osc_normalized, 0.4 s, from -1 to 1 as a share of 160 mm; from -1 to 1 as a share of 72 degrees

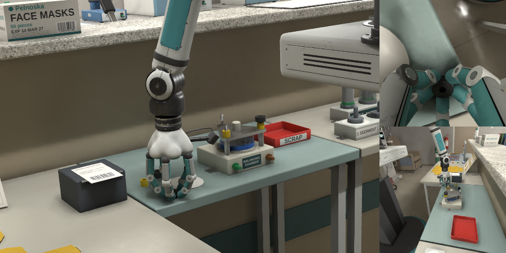R 469 272 17, -1 0 -100, -13 99 0, 21, tips 0 -19 147, 18 -5 147, 11 15 147, -11 15 146, -18 -6 147. Base. Camera -678 972 532, 81 -53 -26, -56 -82 -6

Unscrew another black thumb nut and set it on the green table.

[0.000, 0.000, 0.000, 0.000, 0.000, 0.000, 0.92, 0.000, -0.009, 0.000, 0.022, -0.005, 0.010, 0.014, 0.020, 0.011, -0.018, 0.015, 0.011, -0.018, -0.012, 0.012, 0.000, 0.000, 0.000]
